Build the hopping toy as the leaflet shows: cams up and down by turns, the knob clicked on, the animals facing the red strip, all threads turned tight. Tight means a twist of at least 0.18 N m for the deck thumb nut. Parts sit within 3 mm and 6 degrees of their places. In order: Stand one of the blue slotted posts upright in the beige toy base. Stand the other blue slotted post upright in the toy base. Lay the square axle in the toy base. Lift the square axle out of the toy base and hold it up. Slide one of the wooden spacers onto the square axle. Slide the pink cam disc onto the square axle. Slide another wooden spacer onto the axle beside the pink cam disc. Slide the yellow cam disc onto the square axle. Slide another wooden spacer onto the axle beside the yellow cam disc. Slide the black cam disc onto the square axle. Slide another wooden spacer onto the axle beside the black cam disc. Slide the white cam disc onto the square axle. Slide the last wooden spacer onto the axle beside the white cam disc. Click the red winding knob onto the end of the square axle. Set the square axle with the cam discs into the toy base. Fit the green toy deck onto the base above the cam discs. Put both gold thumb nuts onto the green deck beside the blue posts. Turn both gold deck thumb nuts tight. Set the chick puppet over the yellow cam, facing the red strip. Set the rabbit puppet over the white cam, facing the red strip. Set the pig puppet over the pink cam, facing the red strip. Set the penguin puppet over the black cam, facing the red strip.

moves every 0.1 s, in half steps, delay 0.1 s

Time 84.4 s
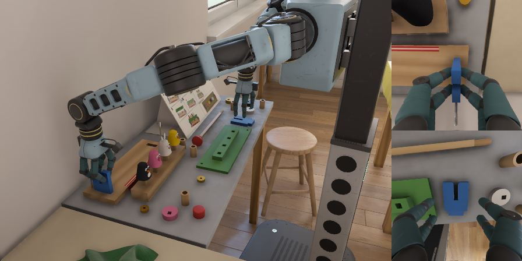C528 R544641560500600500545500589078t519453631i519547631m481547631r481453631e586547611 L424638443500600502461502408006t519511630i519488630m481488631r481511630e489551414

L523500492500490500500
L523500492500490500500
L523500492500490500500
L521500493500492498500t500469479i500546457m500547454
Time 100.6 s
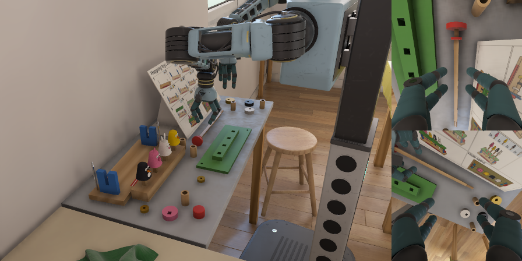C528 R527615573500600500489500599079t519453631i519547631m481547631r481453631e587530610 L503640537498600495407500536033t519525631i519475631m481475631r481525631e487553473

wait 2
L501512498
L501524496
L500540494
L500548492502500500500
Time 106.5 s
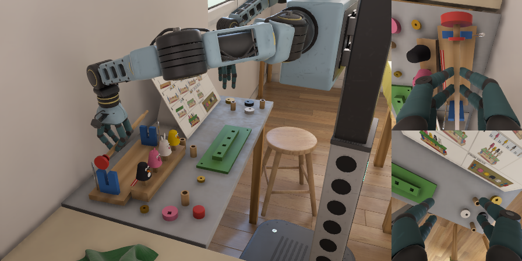C528 R527615573500600500489500599079t519453631i519547631m481547631r481453631e587530610 L435621460501600505404500528002t519509630i519491631m481491631r481510630e491542410

hold
hold
L502512500499502494500
L502526500497504488500
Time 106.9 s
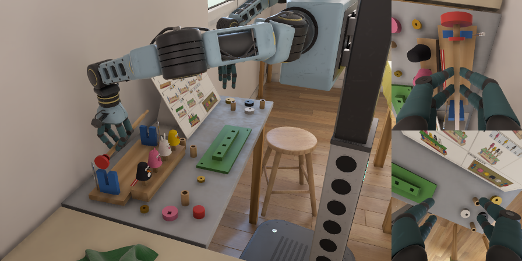C528 R527615573500600500489500599079t519453631i519547631m481547631r481453631e587530610 L436621460502600505404500528002t519509630i519491631m481491631r481510630e491542410

L502530500
L502526501
L503516503
L503508505t499468478i500545454
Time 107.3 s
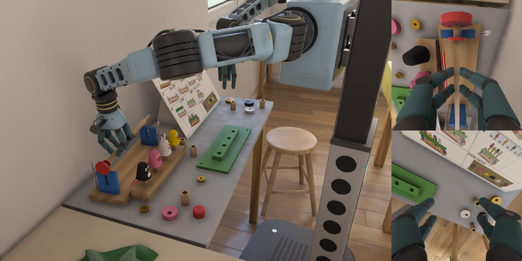C528 R527615573500600500489500599079t519453631i519547631m481547631r481453631e587530610 L436626460507600503405506530002t519509630i519491631m481491631r481510630e489543414

L506502507
hold
L503502503
L502506501
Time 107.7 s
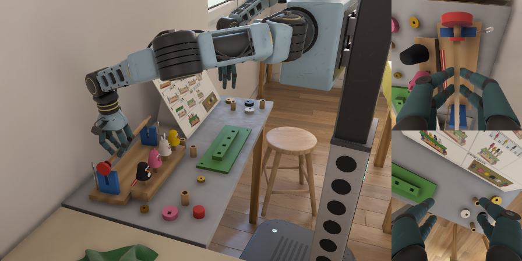C528 R527615573500600500489500599079t519453631i519547631m481547631r481453631e587530610 L436627461507600503405505530002t518510630i519491631m481491631r481510630e488544415

L502510500
L502510500
L501510498
L501508498
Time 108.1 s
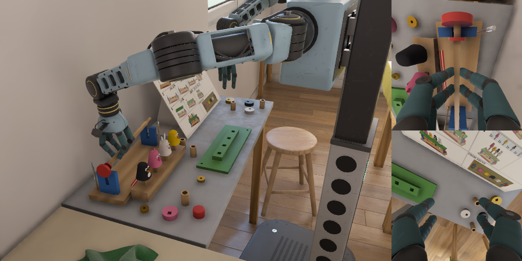C528 R527615573500600500489500599079t519453631i519547631m481547631r481453631e587530610 L436629461507600504405505530002t518510630i519491631m481491631r481510630e488545415

L501508498498500500500
L504506499
L504504499496500501500
L502504501496500501500
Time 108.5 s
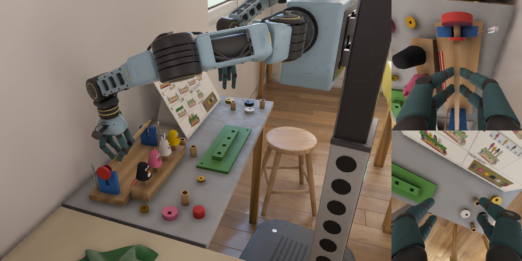C528 R527615573500600500489500599079t519453631i519547631m481547631r481453631e587530610 L436631461507600503405506530002t518510630i519491631m481491631r481510630e488545416

L502506501494500501500
L502510501494500501500
L502516501495500503500
L502522500
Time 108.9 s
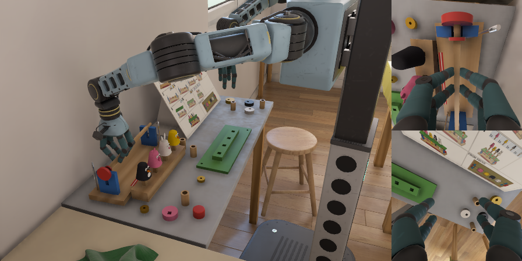C528 R527615573500600500489500599079t519453631i519547631m481547631r481453631e587530610 L436632461506600499405506530002t518510630i519491631m481491631r481510630e487545417

L504530499
L504536499
L502534501
L502530501
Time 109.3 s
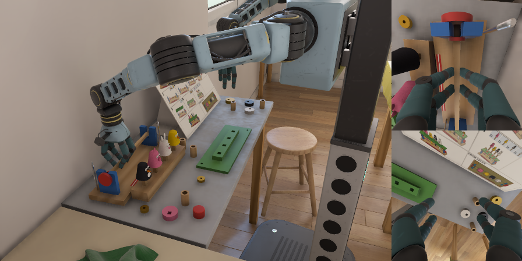C528 R527615573500600500489500599079t519453631i519547631m481547631r481453631e587530610 L436638461505600498405505530002t518510630i519491631m481491631r481510630e487547419

hold
hold
L504500499
Lt501468479m500546454
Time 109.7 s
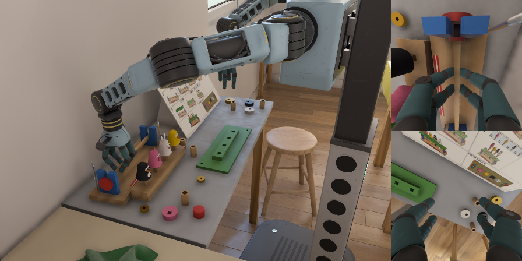C528 R527615573500600500489500599079t519453631i519547631m481547631r481453631e587530610 L436641461505600499405505530002t518510630i519491631m481491631r481510630e486549420

hold
Lt500475486i500538468m500539469r500462471
L502498501t499491496i500516492m500516492r500485493
Lt499501500i500499500m500499500r500501500
Lt500503500i500497500m500497500r500503500
Lt500504500i500496500m500496500r500504500
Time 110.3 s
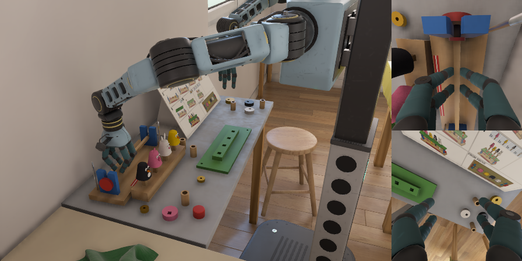C528 R527615573500600500489500599079t519453631i519547631m481547631r481453631e587530610 L436641461505600499405505530006t518512630i519489631m481489631r481512631e486549420

hold
Li500497500m500497500
Lt500501500i500497500m500496500
Lt500501500r500501500
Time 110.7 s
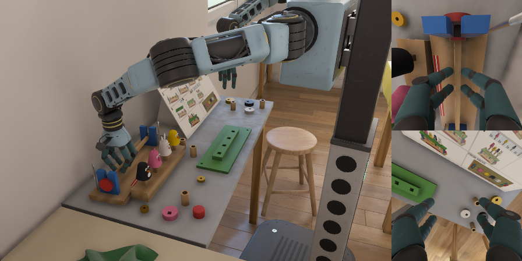C528 R527615573500600500489500599079t519453631i519547631m481547631r481453631e587530610 L436641461505600499405505530013t518515630i519485631m481486631r481515631e486549420

Lt500501501i500498500r500501500
Lt500501501r500501500
Lr500501500
Lt500501500
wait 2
R508504498495516505500t500512500i500489500m500489500r500512500 Lt500495500i500505500m500506500r500495500
R514510497488536509500
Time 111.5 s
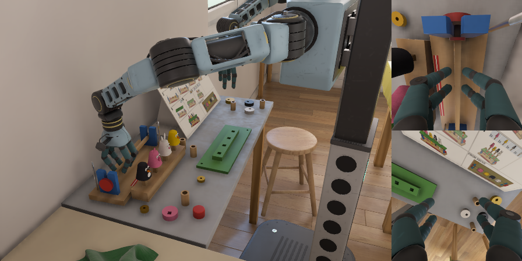C528 R527615573500600500489500599079t519453631i519547631m481547631r481453631e587530610 L436641461505600499405505530018t518517631i519483631m481483631r481517631e486549420

R525520492474566513500t500511500i500489500m500489500r500511500 Lt500495500i500505500m500506500
R534528489461590516500i500492499m500492499r500508499 Lt500495500i500505500m500506500r500495500
R540532488450606513500t500518496i500473494m500473494r500527494 Lt500497500i500505500m500501500r500495500
R542534487442612508500t500507499i500491499m500491499r500509499 Lt500493497i500511495m500511495r500490496
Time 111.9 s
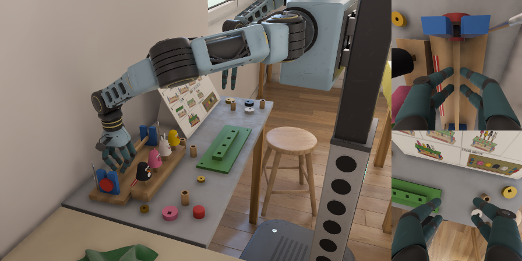C528 R530618571492599488522513597054t519465631i519536631m481535631r481465631e596534613 L436641461505600499405505530008t518512632i519488631m481489632r481512631e486549420

R543532483435612502500t500496501i500505501m500505501r500495501 Lt500479488i500531480m500532479r500470481
R545532482431610495500t500490502i500512502 Lt500468477i500544461m500545460r500457462
R545528482425604488500m500509501 Lt500466474i500546456m500546455r500455456
R547526480419600481500t500498500 L502496500t500468475r500455457
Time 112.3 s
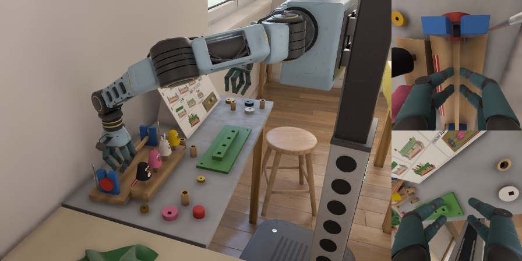C528 R536624568473589464575543551046t519468631i519530631m481530631r481470631e616543615 L436641461505600499405505530003t518509630i519490631m481491631r481510630e486549420

R546522478415594474500 L502488500t500468476r500456458
R548518478412588469500 L502476500
R547512476406580464500 L502458500
R547508476403574460500 L502440500
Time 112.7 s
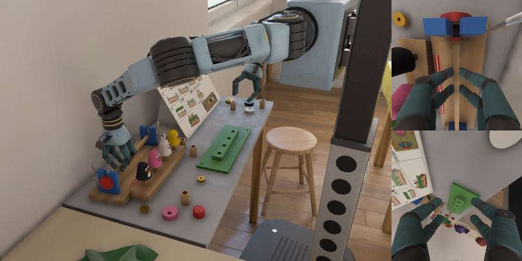C528 R544627563457571444590537478051t519466631i519533631m481534631r481466631e631548612 L436640461505600498405505530002t518509630i519490631m481491631r481509630e486549420

R547502474400566455500 L501428498
R547498474397560452500 L504424501500504500500
R545492472392550449500 L521430509500518500500
R543488473390542447500 L545438522500538500500
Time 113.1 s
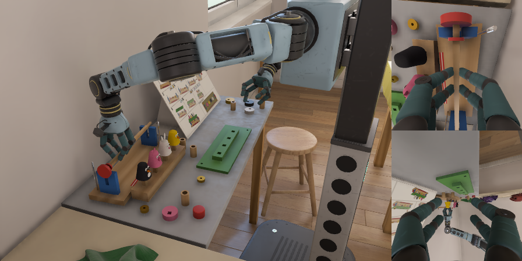C528 R552628558446546429574485434051t519466631i519533631m481534631r481466631e637551610 L436628461505600499405505530002t518509630i519490631m481491631r481509630e488544416

R543486473387534444500 L577450536500568502500e515478471
R543486473386524442500 L605460550500594502500e517478471
R543486473388514442500 L624468559500612502500
R541486473393506444500 L632474566500618500500t500469477i500546455
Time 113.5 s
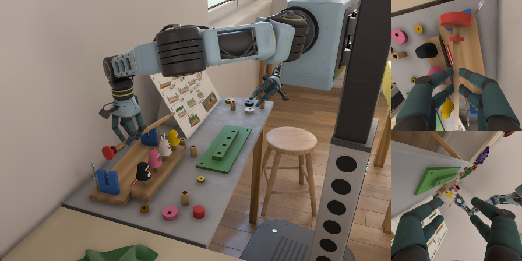C528 R560625553439514422543423453051t519466631i519533631m481534631r481466631e635555610 L447619467502600497421503561002t518509630i519490631m481491631r481509630e491541411

R534488479412500454500 L633480568498618500500
R525492483434496467500 L634486567498618500500
R514496490463496483500 L634494567498618500500e482488535
L635498569496620499500
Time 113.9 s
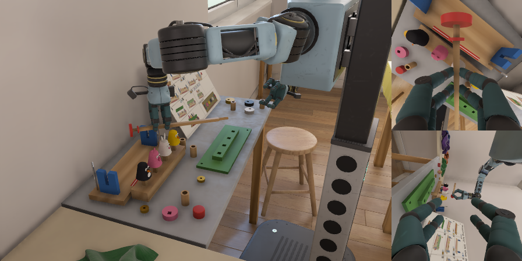C528 R566622550438489422514401503051t519466631i519534631m481534631r481466631e630561610 L469615479498600496480504598002t518509630i519490631m481491631r481509630e491539410

L633502570494620500500
L634504572493618498500
L634508572491618498500
L633508570491618498500e471486631
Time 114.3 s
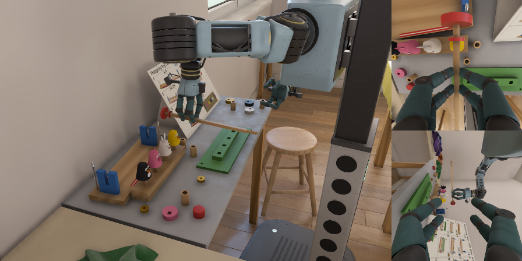C528 R566622549438485423511401510051t519466631i519534631m481534631r481466631e629562610 L492615491494600494550508586002t518509630i519490631m481491631r481509630e486537422

Re503502497 L633508570489618497500
L635506569489618497500
L635504569487618497500
L637502569486618495500
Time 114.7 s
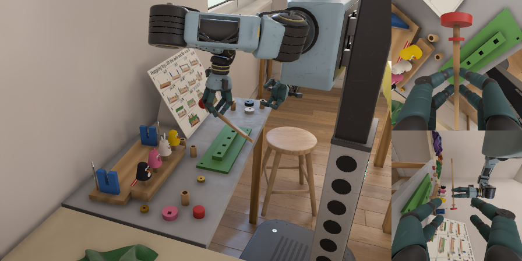C528 R566622549439485423511401510051t519466631i519534631m481534631r481466631e630562610 L514616504490599493594512532002t518509630i519490631m481491631r481509630e482535448

L634498567484616496500
L629496562484612496500
L607494549489592497500
L579496534491566496500t501469479m500546455
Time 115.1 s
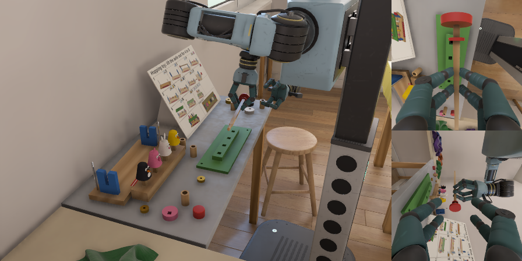C528 R567622549438485423511401510051t519466631i519534631m481534631r481466631e630562610 L537616516485599492592511463002t518509630i519490631m481491631r481509630e489536476

L546498517495538497500
hold
hold
L504500499501500498500
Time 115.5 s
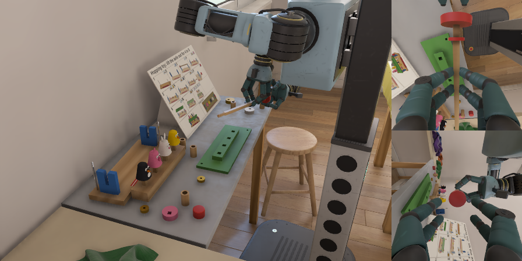C528 R567622549438485423511401510051t519466631i519534631m481534631r481466631e630562610 L547616521484598492577507437002t519509630i519490631m481491631r481509630e495537486

hold
hold
hold
hold
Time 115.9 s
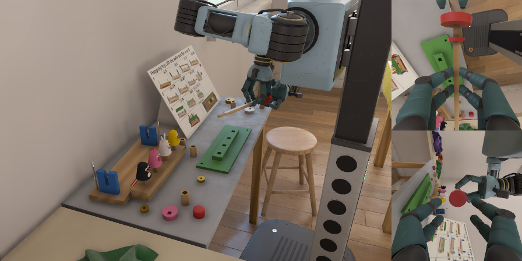C528 R567622549438485423511401510051t519466631i519534631m481534631r481466631e630562610 L547616521485599492577507437002t519509630i519490631m481491631r481509630e495537486

hold
hold
hold
L497500495
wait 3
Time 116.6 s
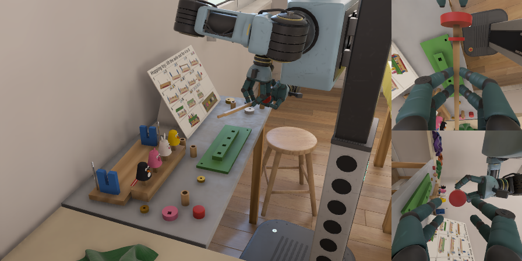C528 R567622549438485423511401510051t519466631i519534631m481534631r481466631e630562610 L547616521485599492577507437002t519509630i519490631m481491631r481509630e494537486

hold
R493496489500498498500 Lt499469479i500546454
R487494481499498496500
R478492470497498495500
R475490465497498495500
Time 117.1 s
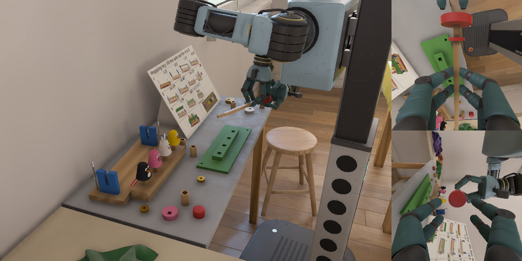C528 R566622548439485422510401511051t519466631i519534631m481534631r481466631e630562610 L547616521485599492577507437002t518509630i519490631m481491631r481509630e494537486

R475490465497500495500
R480490470499500496500t500505500i500495500m500495500r500505500
R487494481
Rt500505500i500495500m500495500r500505500
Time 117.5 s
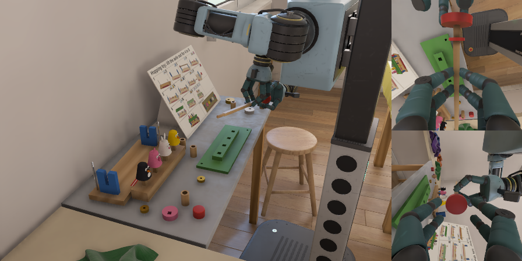C528 R561620543439486422507401513050t519467631i519533631m481533631r481467631e628564610 L547616521485599492577507437002t518509630i519490631m481491631r481509630e494537486

Rt500505500i500495500m500495500r500505500
Rt500505500i500495500m500495500r500505500
Rt500506500i500495500m500495500r500506500
Rt500500499i500495500m500495500r500506500
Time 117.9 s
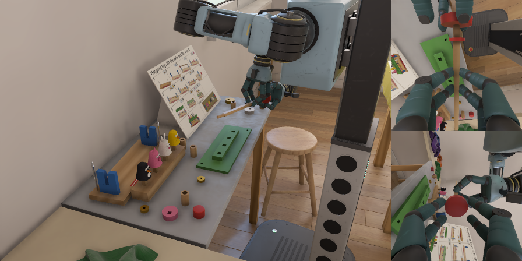C528 R560620542439486422507401513037t519473631i519527631m481527631r481473631e627564610 L547616521485599492577507437002t518509630i519490631m481491631r481509630e494537486

Rt500499500i500500499m500495500r500506500
Rm500495500r500506500
Ri500501500m500495500r500506500
Rm500495500r500506500
